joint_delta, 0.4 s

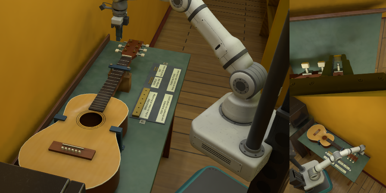R joints 0 52 59 0 70 -28, 758 -3 119, 0 0 -100, 47 -88 0, 19. Torso joints 429. Base. Camera -342 1083 940, 51 -61 -61, -74 -67 5

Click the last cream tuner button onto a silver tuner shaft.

R504487543500470496482 B500500500
